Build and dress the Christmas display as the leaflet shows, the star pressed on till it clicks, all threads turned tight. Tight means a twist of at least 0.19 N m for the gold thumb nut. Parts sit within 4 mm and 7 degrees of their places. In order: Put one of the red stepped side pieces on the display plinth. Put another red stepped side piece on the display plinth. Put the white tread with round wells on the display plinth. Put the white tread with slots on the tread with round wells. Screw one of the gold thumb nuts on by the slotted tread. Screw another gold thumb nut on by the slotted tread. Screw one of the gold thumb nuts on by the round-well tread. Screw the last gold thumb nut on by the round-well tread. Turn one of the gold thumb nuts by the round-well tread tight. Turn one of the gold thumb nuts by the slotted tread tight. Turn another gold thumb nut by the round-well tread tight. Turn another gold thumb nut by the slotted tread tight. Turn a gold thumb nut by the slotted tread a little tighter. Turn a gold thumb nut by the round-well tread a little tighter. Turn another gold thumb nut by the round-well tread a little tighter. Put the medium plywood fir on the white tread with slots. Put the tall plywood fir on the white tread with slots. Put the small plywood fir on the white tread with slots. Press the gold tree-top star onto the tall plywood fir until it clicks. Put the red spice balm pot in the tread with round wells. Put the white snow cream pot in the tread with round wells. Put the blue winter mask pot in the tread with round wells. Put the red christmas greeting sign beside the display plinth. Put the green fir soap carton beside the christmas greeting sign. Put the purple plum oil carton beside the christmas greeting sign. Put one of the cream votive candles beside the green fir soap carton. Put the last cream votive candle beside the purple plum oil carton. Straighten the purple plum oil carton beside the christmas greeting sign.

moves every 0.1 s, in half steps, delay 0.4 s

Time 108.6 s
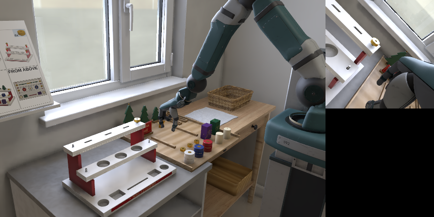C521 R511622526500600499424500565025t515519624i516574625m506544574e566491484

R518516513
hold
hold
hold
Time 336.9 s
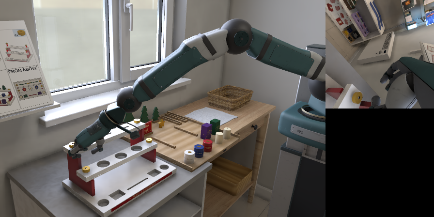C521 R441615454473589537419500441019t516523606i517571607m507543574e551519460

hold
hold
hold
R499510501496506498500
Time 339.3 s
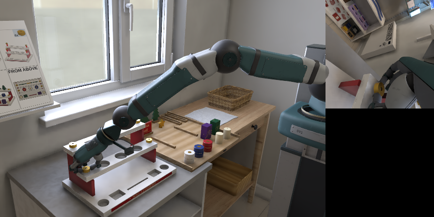C521 R439632459481592533413500450011t517529607i517567608m507543574e546534463

Rt501505499m500500497
Rm500500497
Rm500500497
Ri501494498m500500497
Rt500507497i501492497m500500497
Rt501513494i503486493m500500497
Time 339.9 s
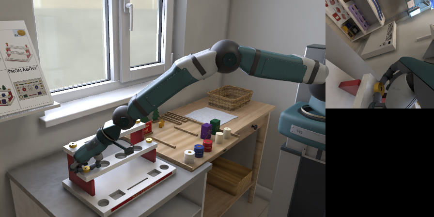C521 R439632459481592533413500451010t518529606i518565607m507544570e546534463

R501500499497502500500t502519491i504481490
R501500499490512495500t502517492i504482491m500501498
R500500500481522491500t502518491i504481490m500501498
R500500500478528491500i504482490
R500500500479528492500i504481490
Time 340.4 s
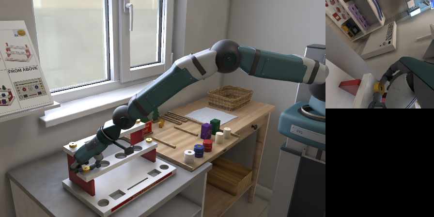C521 R439632459481592533413500451009t518530606i518565607m507544565e546534463

R501500499479528492500t504520489i504481489
R501502499479528495500
R501502499480528496500
R501502499480526496500
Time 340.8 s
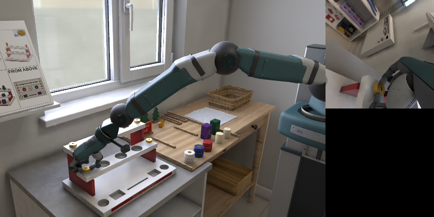C521 R439633459491597523406500466010t516530606i518564607m507545563e546536463

R501502499487516498500
hold
hold
Rt504515493i502485493
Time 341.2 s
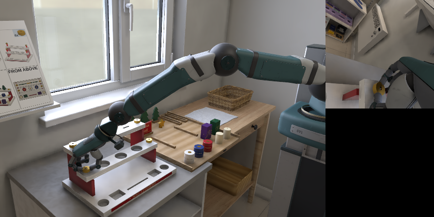C521 R440633459498599510401499484009t515530607i518564607m507545563e546537464

Rt502505498i501494498
Rt500499500i500501500
Rt499497500i500503500
Rt499494500i500505500
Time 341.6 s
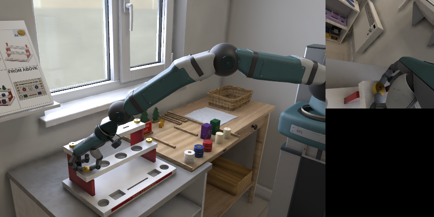C521 R440633459499600505400499491009t515530607i518564607m507545563e546537464

Rt500493501i499506500m500499505
Rt501496500i499504500m500500506
Rm500500506
Rt502500499m500500506
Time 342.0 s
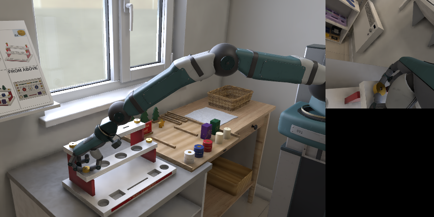C521 R440633458499600505400500491012t515529607i518566608m507545563e546537464

Ri500499500m500499505
hold
hold
R500498500518476508500
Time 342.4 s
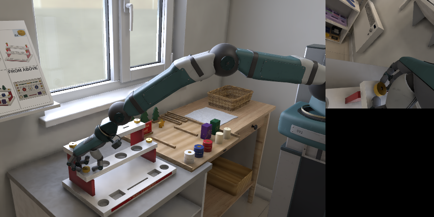C521 R440633458499600505400500491020t515523607i517571608m507544569e546537464

R500498497538452517500
R500498497544444521500
R500498497547446522500
R500500500547448522500
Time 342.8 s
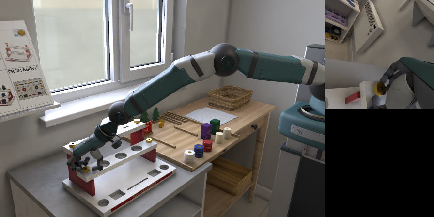C521 R440633458499600505400500491019t517523606i517570608m507543574e546537464

R501500501546454520500
R500498500529472514500
hold
hold
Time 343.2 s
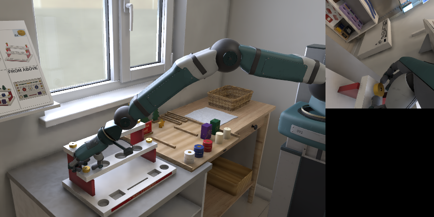C521 R439632459478592531412495453019t517523606i517570608m507543574e546533463

hold
R503502500
R504502502t500505500i500495500
hold
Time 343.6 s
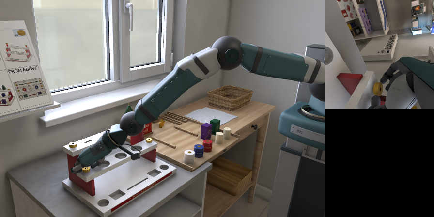C521 R438632459461581544425499434019t517523606i517570608m507543574e547531462

Ri500495500
Rt500502500i500499500
Rt500502500
Ri500501499
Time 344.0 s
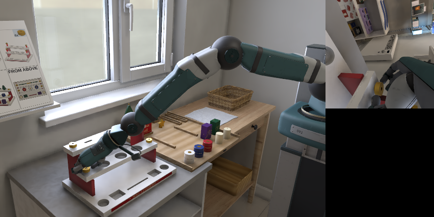C521 R439632460461581544425499434016t517525606i517568608m507543574e547531462

Rt501503500
Ri500499500
Rt500500499i500496499
Rt500502498i501494498m500500497
Rt500504498i501493497
Rm500500497
Rt501505499i501494498m500500497
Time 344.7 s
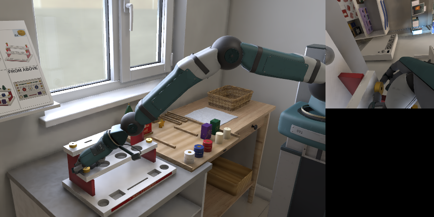C521 R439632460461581544425499434010t517530606i517566608m507543574e547531462

Rm500500497
Rm500500497
Rt501507497i502492496m500500497
Rt502513494i503486493m500500497
R503500500499502499500t502518491i504481490
R503500500488512490500m500501498
R501500501478522482500t502519491i504480489m500501498
R501500501474528481500t503519490
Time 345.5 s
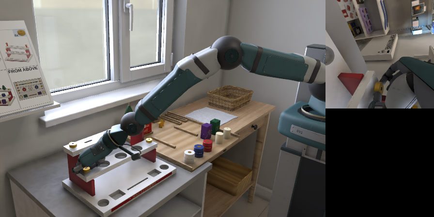C521 R439632460461581544425499434009t518531606i518565608m507543567e547531462

R501500501474530483500m500501499
R503502503475530485500m500501499
R504502502476530486500
R504504502476530489500
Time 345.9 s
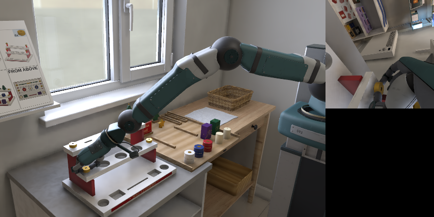C521 R439632459470587540419499441009t517531606i517565608m507544564e547532462

R504504502478530491500
R504504502478528491500
R504502502480526494500
R506502500487518495500t507520488
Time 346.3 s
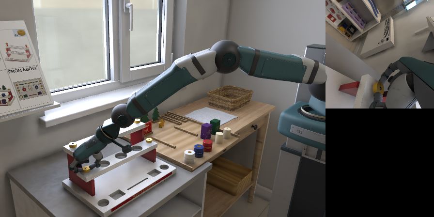C521 R439632459489596525407499463010t515531607i519565608m507545563e546535463

hold
hold
Rt506516492i501484493
Rt502506498i500494498
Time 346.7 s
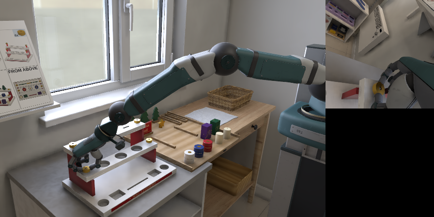C521 R440632459497599513402499480010t514531607i520565608m507545563e546536464

Rt500499500i500501500
Rt499496500i500503500
R503504500500500500500t499494500i500505500
Rt501492501i499505500m500499505
Rt503495500i498503500m500498507
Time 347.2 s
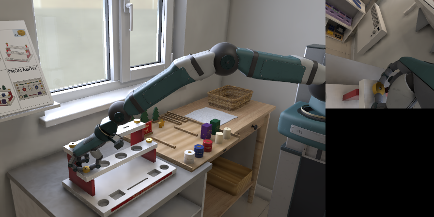C521 R440632459498599511401500483010t514531607i519566608m507545563e546536464

Rt503498499i498500500m500498507
Rm500500506
Rt501500499m500500505
hold
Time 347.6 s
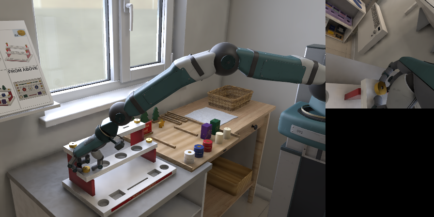C521 R440633459498599511401500483019t514524608i519571608m507544565e546536464

Rt501500500
hold
R500498500504496502500
R497498497522470506500
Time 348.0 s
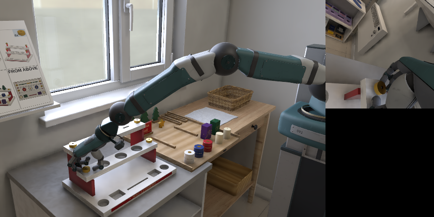C521 R440633459498599511401500483019t516523607i517571608m507543572e546536464

R496496496538450511500
R497498497528464510500
R499498501511486503500
hold
